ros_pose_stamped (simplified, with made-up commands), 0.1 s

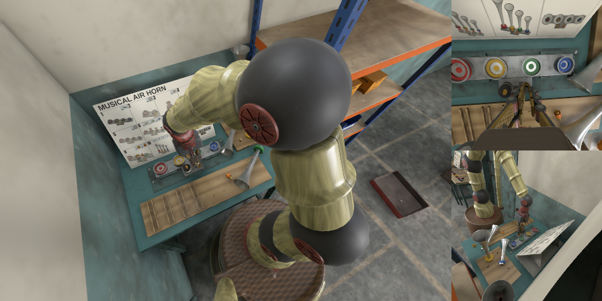R 422 137 68, 1 -9 -100, 6 -99 9, 10. Camera 37 167 774, 47 -20 -86, -39 -92 0
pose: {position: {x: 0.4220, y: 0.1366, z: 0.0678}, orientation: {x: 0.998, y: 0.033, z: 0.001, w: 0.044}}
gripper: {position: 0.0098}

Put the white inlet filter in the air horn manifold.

pose: {position: {x: 0.4224, y: 0.1368, z: 0.0651}, orientation: {x: 0.999, y: 0.032, z: 0.002, w: 0.043}}
gripper: {position: 0.0086}
